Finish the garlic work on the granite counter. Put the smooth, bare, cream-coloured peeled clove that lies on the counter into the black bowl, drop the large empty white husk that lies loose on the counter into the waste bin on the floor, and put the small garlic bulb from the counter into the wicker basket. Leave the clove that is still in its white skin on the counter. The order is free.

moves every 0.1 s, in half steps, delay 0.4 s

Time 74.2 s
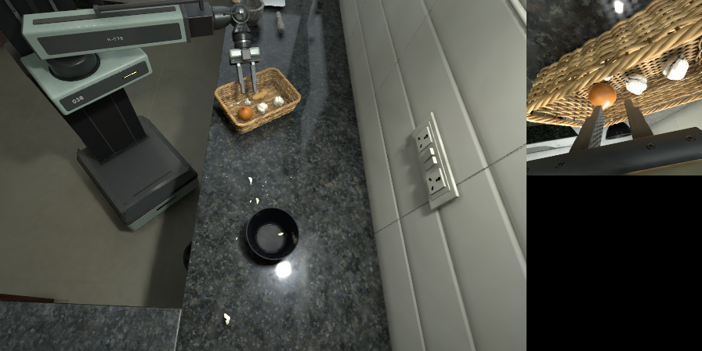C562 R504702441520565426597500526034e468659482

R530500399
R525500400500504500500
R521500400
R520500398502502500500
R514500395502504500500
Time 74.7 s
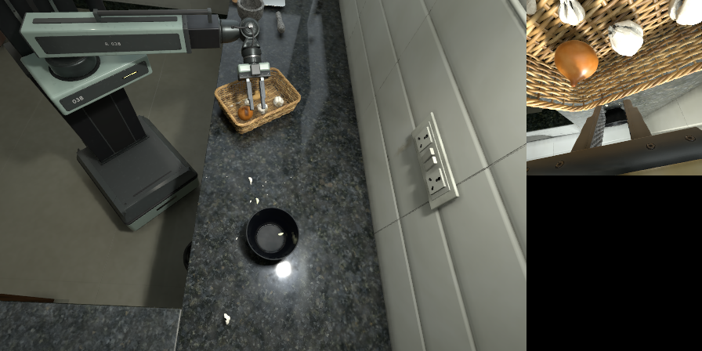C562 R513698415518558421598500522031e476659466

R510500396500504500500
R508502396
R504502396500502498500
R500500395500504498500
R496498397500504500500
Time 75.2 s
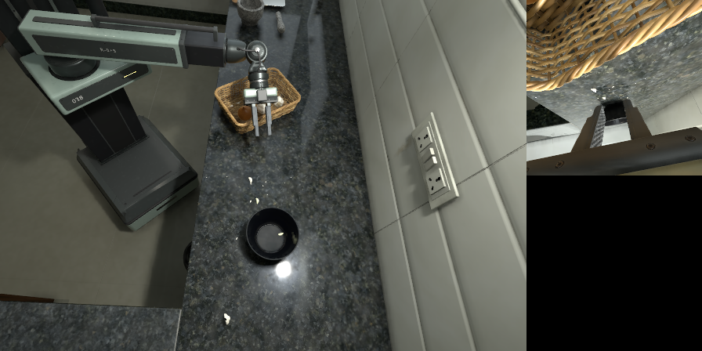C562 R517698390515559421598500518031e483658442

R494500396502504500500
R491500400
R491500418500502500500
R492500442
R494500471
